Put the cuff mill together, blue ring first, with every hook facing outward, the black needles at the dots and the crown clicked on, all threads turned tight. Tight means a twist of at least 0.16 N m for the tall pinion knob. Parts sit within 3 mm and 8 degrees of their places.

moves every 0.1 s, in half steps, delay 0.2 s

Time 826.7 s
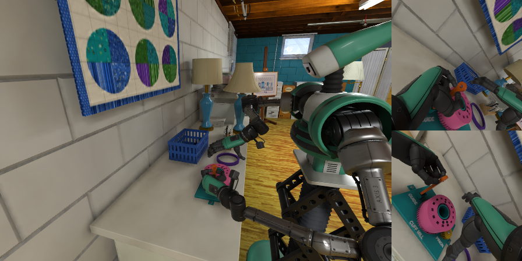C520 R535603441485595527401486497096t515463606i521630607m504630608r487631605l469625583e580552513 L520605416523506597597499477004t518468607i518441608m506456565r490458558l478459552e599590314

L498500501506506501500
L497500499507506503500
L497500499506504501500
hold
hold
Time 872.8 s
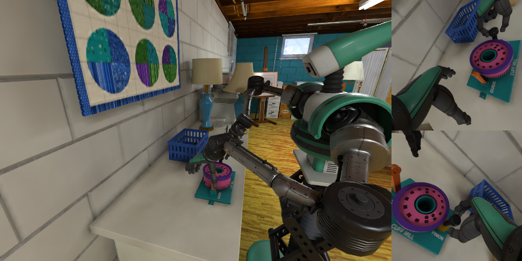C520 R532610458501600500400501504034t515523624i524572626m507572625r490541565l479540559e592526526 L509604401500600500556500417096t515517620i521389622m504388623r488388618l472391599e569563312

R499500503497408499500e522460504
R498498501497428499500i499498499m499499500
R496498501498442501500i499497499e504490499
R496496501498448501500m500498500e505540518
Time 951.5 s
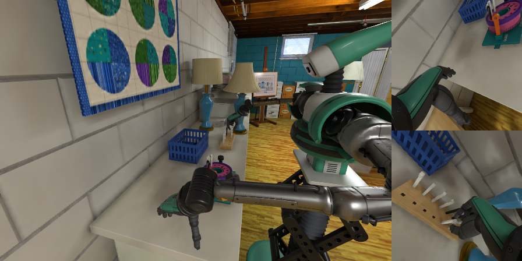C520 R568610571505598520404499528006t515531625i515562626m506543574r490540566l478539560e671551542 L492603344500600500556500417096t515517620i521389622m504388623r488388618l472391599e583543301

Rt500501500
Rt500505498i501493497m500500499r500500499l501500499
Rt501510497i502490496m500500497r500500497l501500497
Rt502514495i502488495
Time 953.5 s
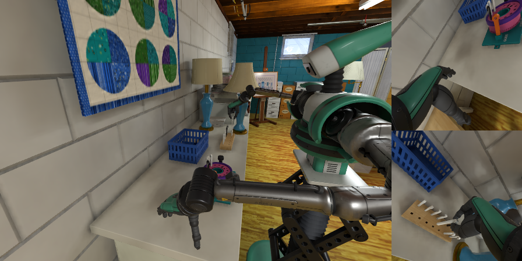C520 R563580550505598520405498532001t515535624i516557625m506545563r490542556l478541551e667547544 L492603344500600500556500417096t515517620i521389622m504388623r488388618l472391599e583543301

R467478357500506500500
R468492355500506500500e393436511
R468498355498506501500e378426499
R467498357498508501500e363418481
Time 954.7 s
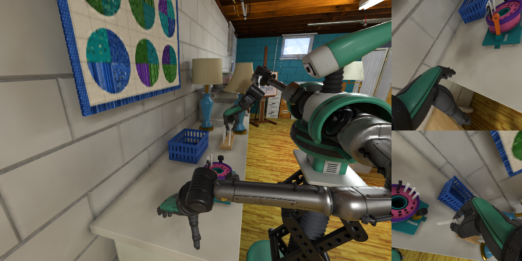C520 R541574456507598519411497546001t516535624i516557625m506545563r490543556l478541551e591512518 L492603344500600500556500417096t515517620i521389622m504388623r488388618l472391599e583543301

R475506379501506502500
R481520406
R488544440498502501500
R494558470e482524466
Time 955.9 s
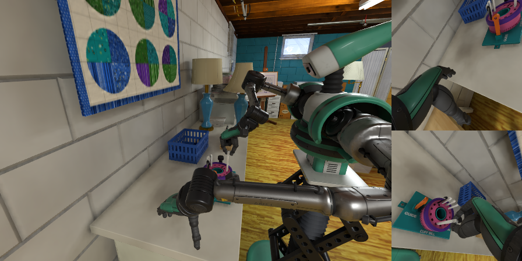C520 R535589430507598519413496550001t516535624i516557626m506545563r490543556l478541551e574519488 L492603344500600500556500417096t515517620i521389622m504388623r488388618l472391599e583543301

hold
R501504497502496499500
R499510496502492499500
R499512496
R500512500500496500500
R500510500
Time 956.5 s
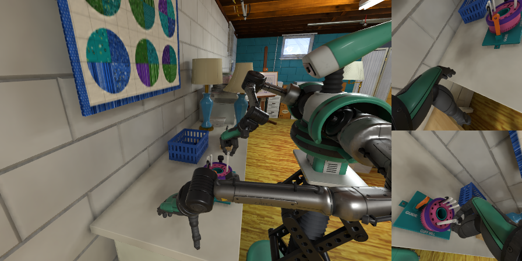C520 R535590429507598520412497547001t516535624i516557626m506545563r490543556l478541551e573519487 L492603344500600500556500417096t515517620i521389622m504388623r488388618l472391599e583543301

R501508502500500500500
R500504500
hold
hold
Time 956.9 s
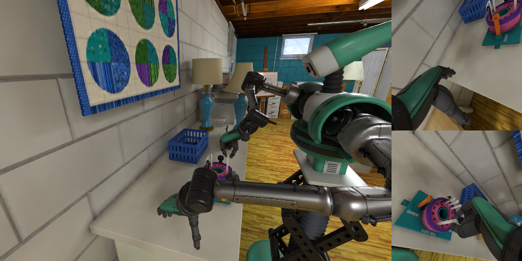C520 R535592429507598520411497546001t516535624i516557626m506545563r490543556l478541551e573520487 L492603344500600500556500417096t515517620i521389622m504388623r488388618l472391599e583543301

hold
hold
R501516502
R503532501
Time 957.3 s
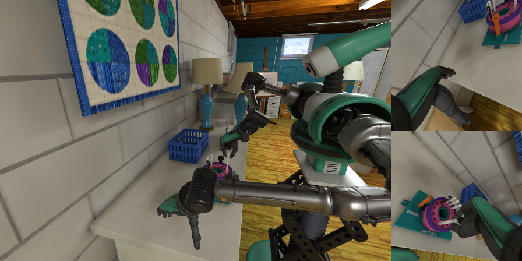C520 R535592429507598520411497546001t516535624i516557626m506545563r490543556l478541551e573520487 L492603344500600500556500417096t515517620i521389622m504388623r488388618l472391599e583543301

R502538499
R500534500e493526500
R500524500e493528505
R500516500e495528506
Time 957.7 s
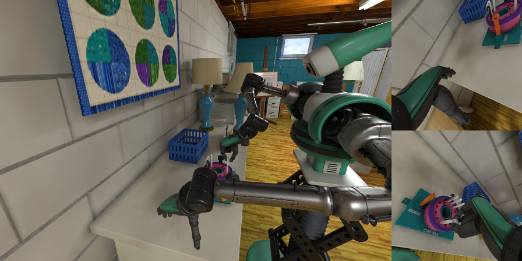C520 R535599429507598520411497546001t516535624i516557626m506545562r490543556l478541551e572524486 L492603344500600500556500417096t515517620i521389622m504388623r488388618l472391599e583543301

hold
hold
hold
hold
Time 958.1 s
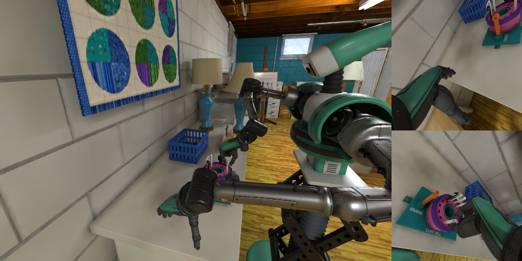C520 R535602429507598520411497546001t516535624i516557626m506545563r490543556l478541551e571528487 L492603344500600500556500417096t515517620i521389622m504388623r488388618l472391599e583543301

Rt500509497i501491497
R500498500t500503499i500497499
Rt500499500i500501500
R501494502t500499500i500501500
R501474502t500498500i500502500
R502456506t501498500i500502500
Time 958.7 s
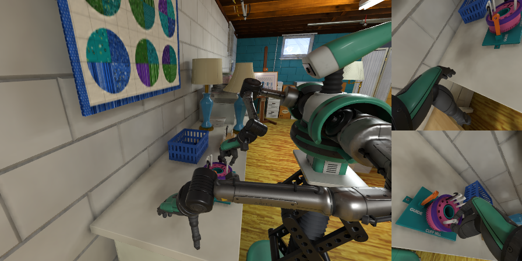C520 R535601429507598520411497546004t515533624i516559626m506545562r490543556l478541551e571528487 L492603344500600500556500417096t515517620i521389622m504388623r488388618l472391599e583543301

R504452524t501497500i500503500
R511462548502498499500t500498500i499504500m500499503r500499502l500499502
R519480587503496498500t499499500m500499504r500499503l500499503e530474579
R526498618503496498500m500497506r500498507l501498506e544480603
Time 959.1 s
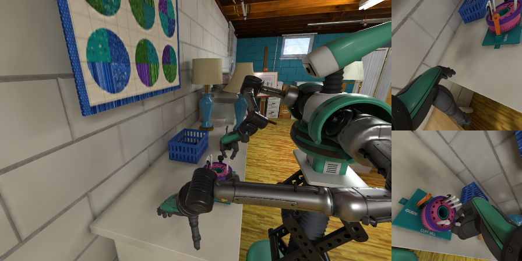C520 R537592436507598521411496545008t516530624i515562626m506544564r490542557l478541552e573523493 L492604344500600500556500417096t515517620i521389622m504388623r488388618l472391599e583543301

R531508639505496497500m500500507r500500505l501500504e561486620
R533510647505494497500m500500505r500500503l501500502e578496624
R533508647505494497500r500500502l500500502e596498621
R533508647505496497500m500500502r500500502e611506615
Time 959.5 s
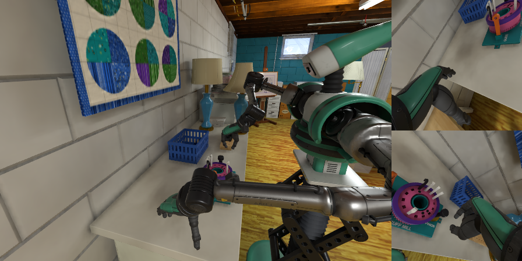C520 R542593462507597524409497542008t515530624i515564626m506543571r490541562l479540556e586520517 L492604344500600500556500417096t515517620i521389622m504388623r488388618l472391599e583543301

R535510649507496495500m500500502r500500502e626516605
R533508650507496495500m500500502r500500502l500500502e641528595
R533508650505494497500m500501502
R532506648505494497500r500499501l501500501e661566561
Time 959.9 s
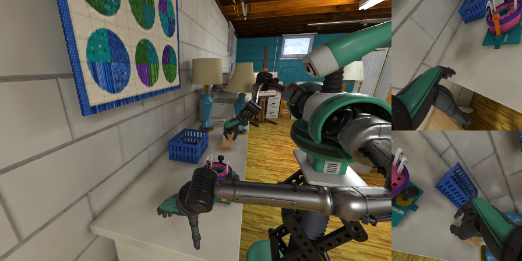C520 R551595497509596527408498538008t515530624i515564626m507543573r490541565l478539559e612524539 L492603344500600500556500417096t515517620i521389622m504388623r488388618l472391599e583543301

R533508647506496498500r500499501e661580540
R535510649506496498500e653578514
R534508651506496498500
R534508651508494497500
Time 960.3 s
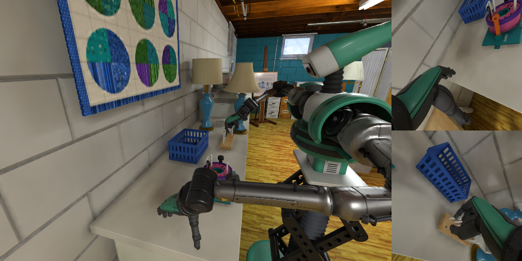C520 R558597528510595531406499534009t515530624i515564626m507544574r490540566l479539559e646539548 L492603344500600500556500417096t515517620i521389622m504388623r488388618l472391599e583543301

R533508650508494497500
R533510650506494498500
R531508644506496498500
R529508630506496498500
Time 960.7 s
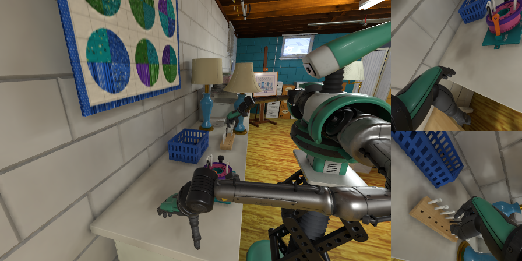C520 R564599556510593534405499531009t515530624i515564626m507544574r490540566l479539559e666548544 L492603344500600500556500417096t515517620i521389622m504388623r488388618l472391599e583543301

R522514599503496498500
R514520566503496498500e505508497
R507520534
R502516511
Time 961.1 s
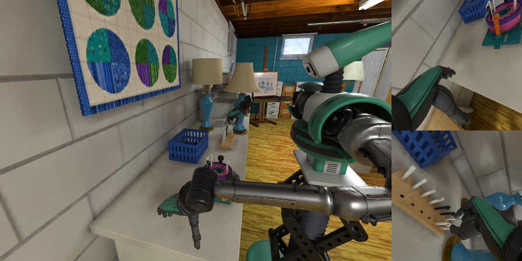C520 R570602578511592537404500528009t515530624i515564626m507544574r490540566l479539559e671550542 L492603344500600500556500417096t515517620i521389622m504388623r488388618l472391599e583543301

hold
R499502498
R500500500
hold
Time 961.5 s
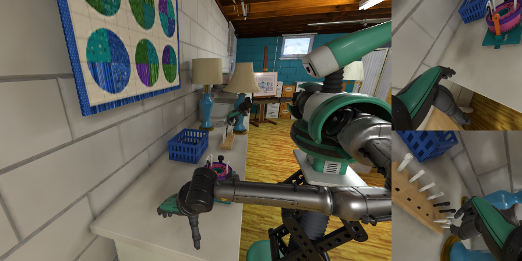C520 R570604579511592538404500528009t515530624i515564626m507544574r490540566l479539559e671550542 L492603344500600500556500417096t515517620i521389622m504388623r488388618l472391599e583543301

hold
R502514496
R504528495
R502528496
R502518499
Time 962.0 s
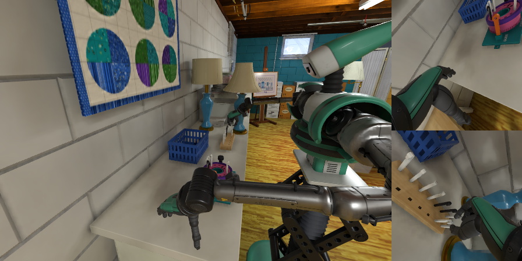C520 R570608579511592538404500528009t515530624i515564626m507544574r490540566l479539559e671550542 L492603344500600500556500417096t515517620i521389622m504388623r488388618l472391599e583543301

R500510500
hold
R500500500
hold
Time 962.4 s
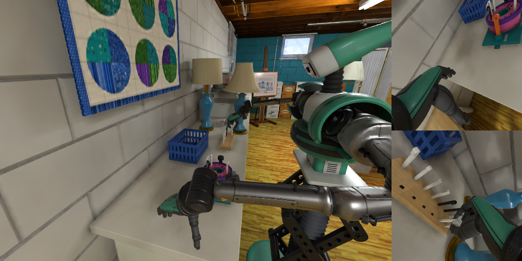C520 R570610579511592538404500528009t515530624i515564626m507544574r490540566l479539559e670550542 L492603344500600500556500417096t515517620i521389622m504388623r488388618l472391599e583543301

Rt500502500i501496500
Rt500505500i501494500
Ri501494500
Rt500504500i501494500
Rt500501500i500497499
Rt501505498i501493497m500500499r500500499
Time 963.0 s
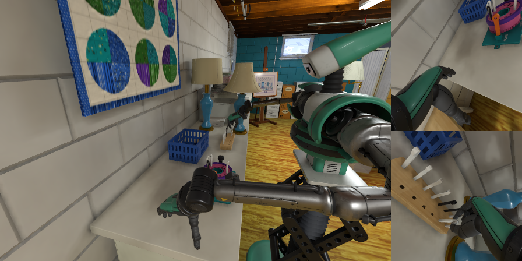C520 R570610579511592538404500528003t515534624i516559626m507544574r490540566l479539559e671550542 L492603344500600500556500417096t515517620i521389622m504388623r488388618l472391599e583543301

Rt501510497i501490496m500500497r500500497l500500497
Rt501513496i502489496
Rm500500497r500500497
Ri502489496m500500497r500500497l501501498
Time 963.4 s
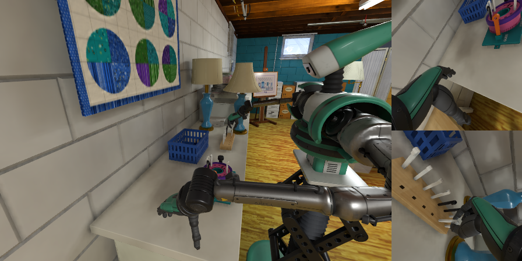C520 R570610579511592538404500528001t515534624i516557625m507544572r490540564l479540557e671550542 L492603344500600500556500417096t515517620i521389622m504388623r488388618l472391599e583543301

Rm500500497l501501498
Rm500500497r500500497l501501498
R500496500m500500497l500500498
R500480500m500500497r500501497l500500498
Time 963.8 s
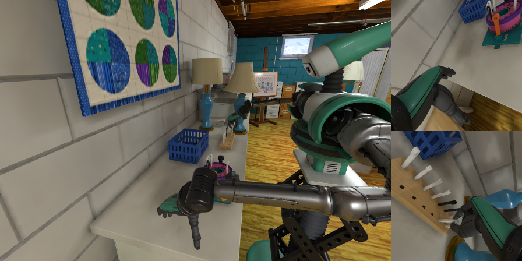C520 R570610579511592538404500528001t515535624i516557625m507544568r490540561l479541555e671550542 L492603344500600500556500417096t515517620i521389622m504388623r488388618l472391599e583543301

R500462500
R499448496m500500497r500501498l500501498
R496444488500496500500
R489450464500488500500
